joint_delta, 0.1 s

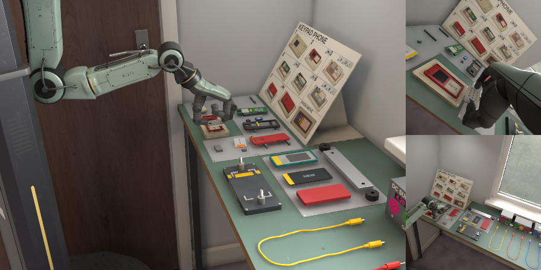R joints 34 -14 118 4 -68 -12, 427 -201 49, -3 -6 -100, 92 -40 0, 25, tips 22 26 129, 23 87 131, 8 53 80, -13 50 72. Torso joints 721. Camera -404 -1189 667, 55 70 -45, 77 -64 -4

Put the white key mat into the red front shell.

R449496502408502654485t500503499i501496499m500500500r500499501
